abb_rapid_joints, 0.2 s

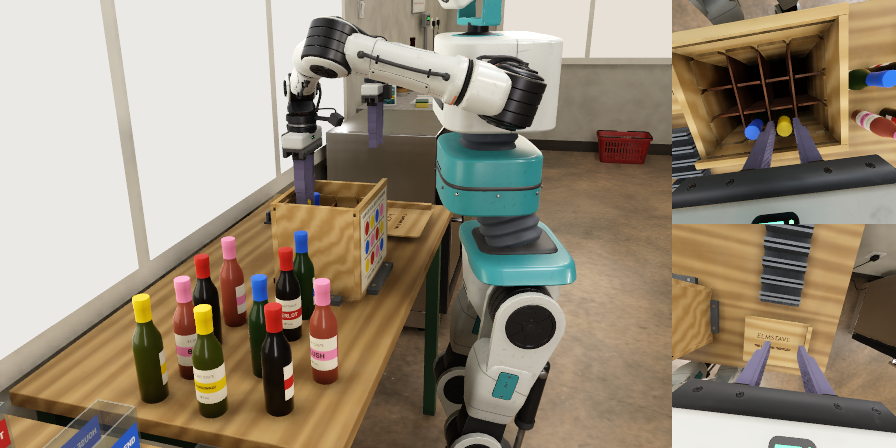R joints 122 107 -108 127 -89 106 37, 267 -453 242, 0 0 -100, -26 -97 0, 50. L joints 107 -1 -114 83 -69 69 -118, 431 -55 189, 0 0 -100, 26 97 0, 33. Torso joints 397. Base. Camera 284 1287 614, 6 -94 -34, -100 -5 -3
T_ROB_R: MoveAbsJ [122.3,106.9,-108.0,127.4,-89.1,105.8,37.0], vmax, fine, tool0;
T_ROB_R: g_MoveTo 49.7;
T_ROB_L: MoveAbsJ [107.2,-1.0,-113.6,83.3,-68.8,69.4,-118.2], vmax, fine, tool0;
T_ROB_L: g_MoveTo 33.1;
Set_torso [397.3];
Set_base [0.0,0.0,0.0];

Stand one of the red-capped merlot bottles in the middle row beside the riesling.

T_ROB_L: MoveAbsJ [107.6,-0.8,-113.3,83.4,-68.5,69.8,-118.2], vmax, fine, tool0;
T_ROB_L: g_MoveTo 41.1;
